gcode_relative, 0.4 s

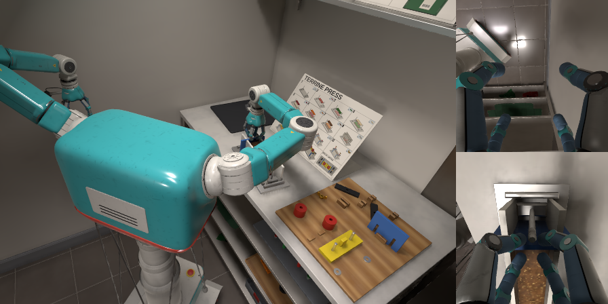R 532 -205 114, 0 0 -100, -3 -100 0, 24, tips 0 -19 123, 19 0 123, 0 19 123, -19 0 123. L 251 505 189, 0 0 -100, -7 100 0, 89, tips 0 51 123, 51 0 123, 0 -51 123, -51 0 123. Base. Camera -486 -428 831, 74 25 -62, 36 -93 6

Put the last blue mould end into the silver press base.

T1 G91 G1 X-31.0 Y-69.3 Z17.9 A0.0 B-0.1 C-9.5 S33.8
T1 M100 (thumb) 0.0 -4.9 0.0
T1 M100 (index) 4.8 0.0 0.0
T1 M100 (middle) 0.0 4.5 -0.1
T1 M100 (ring) -4.0 0.0 0.0
T2 G91 G1 X0.0 Y0.0 Z0.0 A0.0 B0.0 C0.0 S89.7
